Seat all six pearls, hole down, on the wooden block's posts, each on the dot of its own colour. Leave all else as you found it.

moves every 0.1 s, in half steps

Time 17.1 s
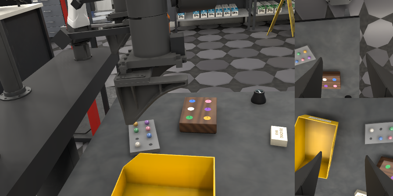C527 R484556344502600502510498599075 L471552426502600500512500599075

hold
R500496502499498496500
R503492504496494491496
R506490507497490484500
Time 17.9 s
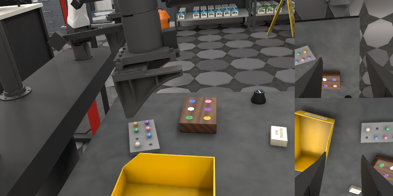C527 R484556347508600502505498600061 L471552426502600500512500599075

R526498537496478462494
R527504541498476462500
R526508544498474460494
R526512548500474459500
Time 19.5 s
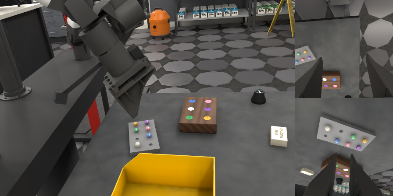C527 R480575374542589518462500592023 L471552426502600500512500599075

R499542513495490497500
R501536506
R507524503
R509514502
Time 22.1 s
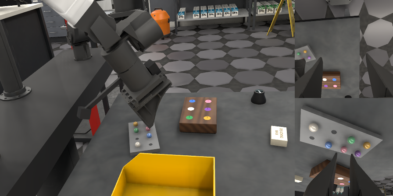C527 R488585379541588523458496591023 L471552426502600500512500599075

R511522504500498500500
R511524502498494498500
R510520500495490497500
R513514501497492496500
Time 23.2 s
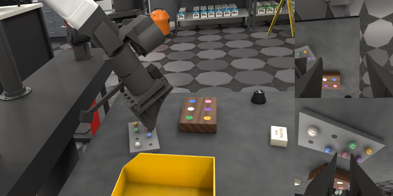C527 R489588379540589522457497590023 L471552426502600500512500599075

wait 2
R507500503502500498497
R513480505502500491497
R524444509506500482497
R537414519511500475500
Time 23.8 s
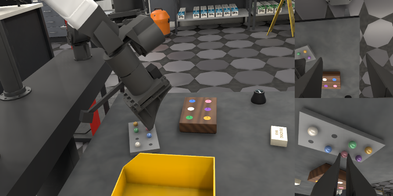C527 R489587379541588523457497590011 L471552426502600500512500599075

R547388529517498472500
R557392539
R564418544510498488500
R567452547504498501500
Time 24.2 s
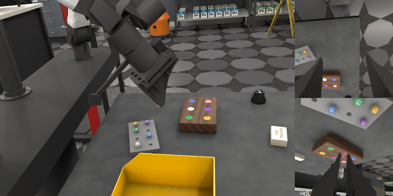C527 R498572384552580528456497590011 L471552426502600500512500599075

R565482548501498512500
R564512550497498523500
R559526549496500528500
R559524549496500528500
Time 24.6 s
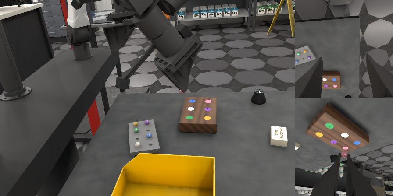C527 R511570390551582528456497590011 L471552426502600500512500599075

R560518551495500526500
R555516550497500523500
R547518547497498523500
R531524540497500523500
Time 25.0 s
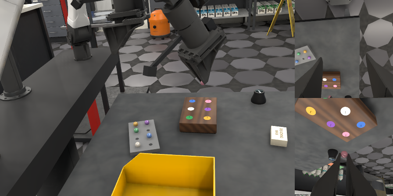C527 R525569398547584527456496590011 L471552426502600500512500599075

R517530533497500523500
R503536526497500523500
R492540520497500523500
R484542513496500521500
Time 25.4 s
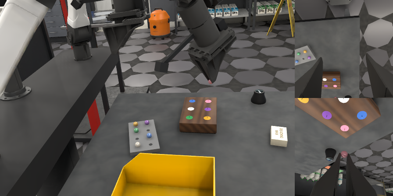C527 R530571401543587526456495590011 L471552426502600500512500599075

R477544509496500519500
R478540503
R485536497497500513500
R493524497497500507500
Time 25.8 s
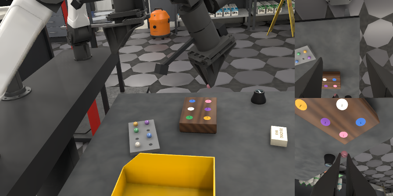C527 R529574401540588525456495590011 L471552426502600500512500599075

R498514498499500504500
R498510498498500502500
R498508500
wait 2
R499526496499502504500
R500542490499506504500
R498552488499508506500
R496562489
R496562489499508506500
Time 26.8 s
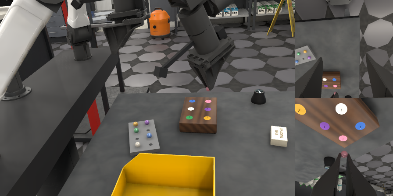C527 R528576400539589524457495590011 L471552426502600500512500599075

R498558490
R504546491
R507534494502506502500
R507520496502504500500
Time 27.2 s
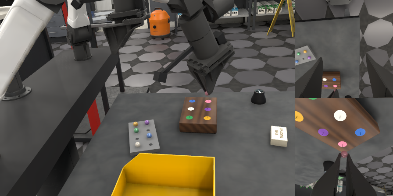C527 R528578399539589524458494590011 L471552426502600500512500599075

R506510499502502500500
R502508500500502500500
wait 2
R513498501498492492500
R521490502497484486500
R516492499496482489500
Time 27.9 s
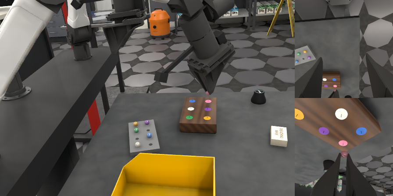C527 R529578400540588524456495589011 L471552426502600500512500599075

R505494497494486493500
R501496496495490497500
R500496498498494498500
hold
hold
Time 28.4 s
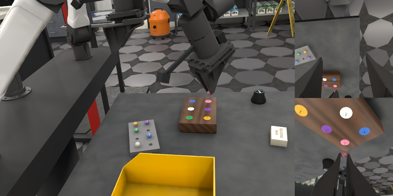C527 R529578399540588524452497588011 L471552426502600500512500599075

R488500492495494503500
R481502490493492508500
R488500492495496505500
R498496498500498500500
R502494502502500498500
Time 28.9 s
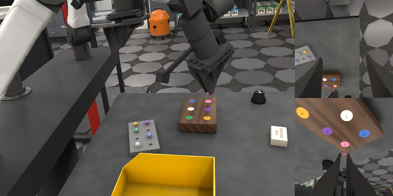C527 R528578399539589524451498587011 L471552426502600500512500599075

R505492503
hold
hold
R514488509505504493500
R521486514508506490500
R516488509505504493500
R507492505504502497500
R502494502500500498500
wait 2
R498516498498500502500
R493538497497500507500
R491550496496500509500
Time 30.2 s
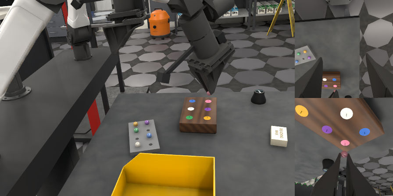C527 R529578400540588524452498588011 L471552426502600500512500599075

R489560494494500511500
R484568493493500514500
R482570494493500516500
R478568490493500516500
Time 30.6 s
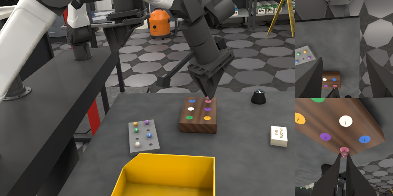C527 R528582399538590523452497588011 L471552426502600500512500599075

R470572486492500520500
R468570486
R471562488
R482536494496500511500
R494512499498500502500
R496506501
R498506500
hold
R498508498498500502500
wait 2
R496508499498500502511
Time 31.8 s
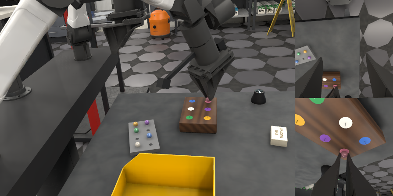C527 R528582399537590523452497588012 L471552426502600500512500599075

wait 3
R498504500500500500500
R505476503501500496500
R509448506504500489500
R504436511507500486500
R494430511509500484500
R475428507510502481500
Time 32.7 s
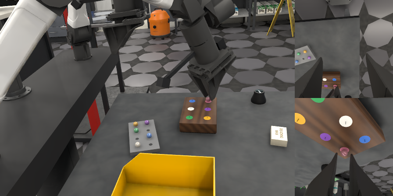C527 R528580399538589524452497588022 L471552426502600500512500599075

R456436503
R436450499511502485500
R423462494
R413470486511502485500
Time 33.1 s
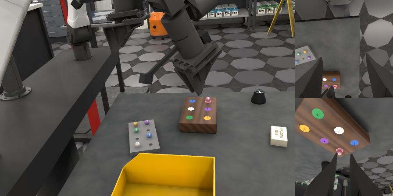C527 R518576397540588525451497587022 L471552426502600500512500599075

R408474483
R408474481512502481500
R415476483514502481500
R423492482513502483500
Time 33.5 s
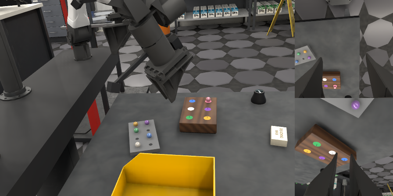C527 R500576391541587527451496587022 L471552426502600500512500599075

R431512482508502490500
R444534487504502497500
R455550491501502504500
R475542499501502504500
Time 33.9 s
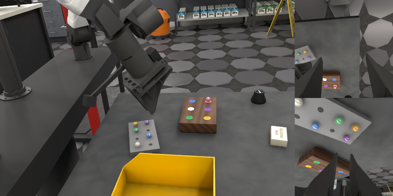C527 R489581387540588527451495587022 L471552426502600500512500599075

R493528504500502502500
R505518505
R507514503500502500500
R504508501
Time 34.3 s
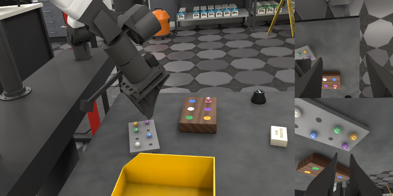C527 R488583386539588527452495587022 L471552426502600500512500599075

R504502501500502500500
R504500501
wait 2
R507506505500500498500
R509512506
R511518506500500500500
R511524504
R511526504
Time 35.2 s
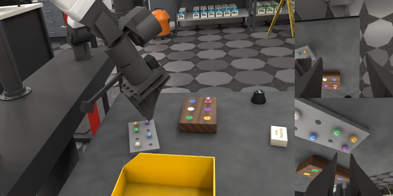C527 R488585386538589526452495587022 L471552426502600500512500599075

R511524506500500500500
R510520508502504502500
R508520509505508503500
R508514509504506501500
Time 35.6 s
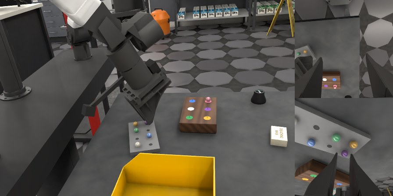C527 R488587386537589525452495588022 L471552426502600500512500599075

R510508508502502498500
R509502506
R509500504
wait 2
R509500504502500498487
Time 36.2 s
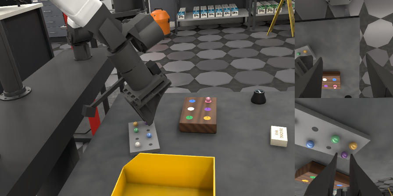C527 R488588386537589525453495588022 L471552426502600500512500599075

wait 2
R507500505502500498497
R512482508503500493500
R521454510507500484500
R533428513510502481500
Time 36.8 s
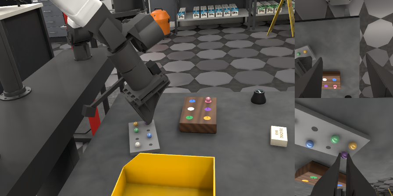C527 R488588386537589525453495588011 L471552426502600500512500599075

R551410518514504481500
R570414520513506485500
R588436520509510494500
R599462514505512505500
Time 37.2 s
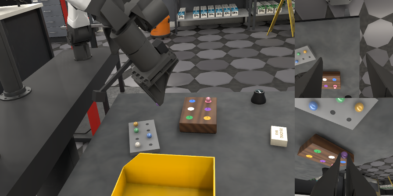C527 R499575390547583530454495589011 L471552426502600500512500599075

R602494507501514516500
R594522499499514525500
R584530490498514529500
R575528486499514527500
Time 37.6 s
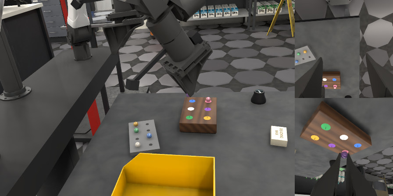C527 R517574391546585527459493591011 L471552426502600500512500599075

R567526486501514524500
R548528486501512522500
R526534488501508522500
R504540489499506523500
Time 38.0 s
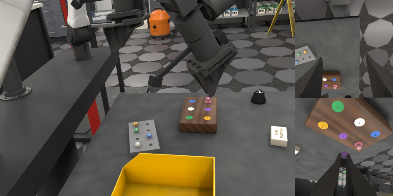C527 R527575390544586525464491593011 L471552426502600500512500599075

R484544491499504523500
R478540494498502519500
R483534497499500513500
R492522500499500506500
